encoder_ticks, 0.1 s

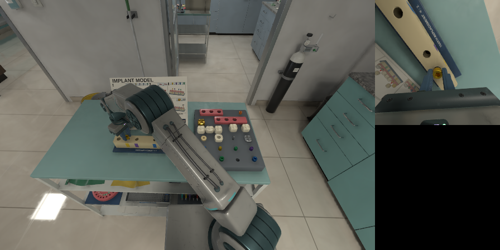R joints -46 54 -1 71 2 56 -16, 508 458 83, -1 1 -100, -87 49 1, 21. Torso joints 587. Base. Camera 1 150 736, 66 -1 -75, -2 -100 0
1526,2659,2036,2851,2070,2680,1861,21,587,0,0,2048

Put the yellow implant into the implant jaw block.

1487,2664,1962,2847,2143,2688,2158,0,587,0,0,2048
